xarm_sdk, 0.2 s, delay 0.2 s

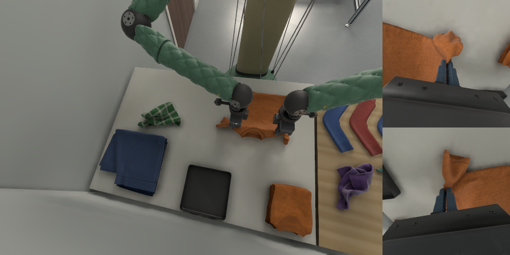R 713 -107 84, 14 0 -99, -99 0 -14, 4. L 713 85 83, 14 0 -99, 99 0 14, 4. Base. Camera 1038 -136 881, -32 -19 -93, -21 97 -13
right.set_servo_cartesian([713.2, -106.7, 84.2, -171.8, 0.0, -89.9])
right.set_gripper_position(34)
left.set_servo_cartesian([713.1, 85.5, 83.0, 171.8, 0.1, 89.9])
left.set_gripper_position(29)
base.move(0.0, 0.0, 0.0)

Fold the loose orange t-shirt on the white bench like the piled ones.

right.set_servo_cartesian([737.0, -106.9, 65.8, -169.2, -0.1, -89.9])
right.set_gripper_position(50)
left.set_servo_cartesian([735.6, 85.1, 64.7, 169.2, 0.2, 89.8])
left.set_gripper_position(0)
